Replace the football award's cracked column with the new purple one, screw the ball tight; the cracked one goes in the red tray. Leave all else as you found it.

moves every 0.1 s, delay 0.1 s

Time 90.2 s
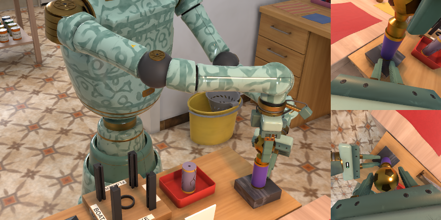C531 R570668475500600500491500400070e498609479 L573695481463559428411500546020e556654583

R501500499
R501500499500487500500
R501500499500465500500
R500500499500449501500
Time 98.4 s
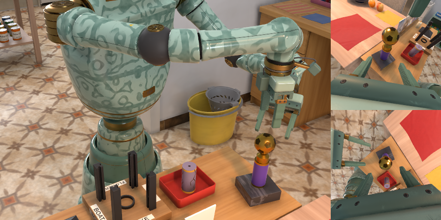C531 R570641476500600500513500401075e498593478 L579667494464561430411500545075e568650597

hold
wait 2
R499500501 L499500500
L499500499
hold
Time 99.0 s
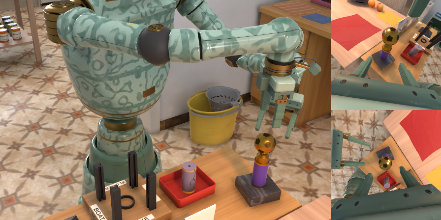C531 R570641476500600500514500401075e498593478 L579667494464561430411500545075e568650597

hold
hold
hold
hold
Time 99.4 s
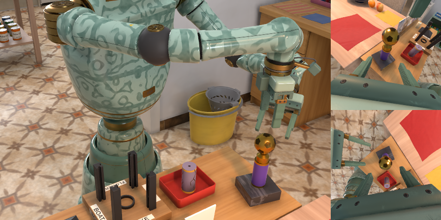C531 R570641476500600500513500401075e498593477 L579667494464561430411500545075e568650596

hold
hold
hold
hold
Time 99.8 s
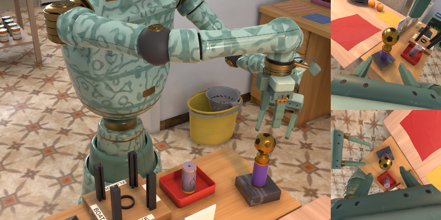C531 R570641476500600500513500401075e498593477 L579667494464561430411500545075e568650596

hold
hold
hold
hold
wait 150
done
